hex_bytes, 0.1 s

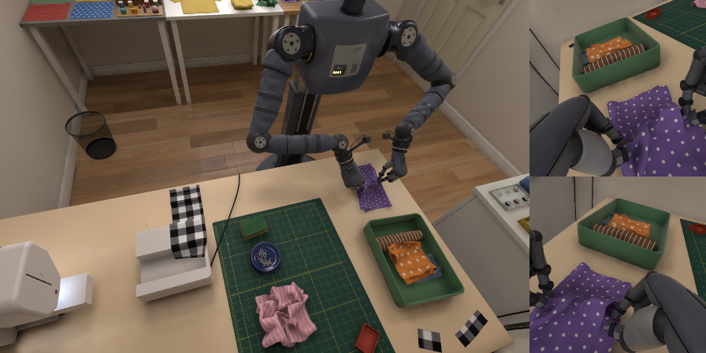R 465 884 616, 43 89 12, 26 0 -97, 0, tips 16 39 123, 16 54 124, 7 45 63, -10 43 56, -22 41 51. L 574 881 645, -33 94 -10, -26 1 97, 0, tips 17 -35 125, 17 -49 125, 6 -45 62, -10 -43 56, -22 -42 51. Base. Camera 1677, 6 81 58, 100 -8 0

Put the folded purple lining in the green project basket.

800800800800800800A627FE7748007F88848008007FE80F8017FD8148067F881B800800800800800800FFF800800800800800800800800800800800800800800800800800800
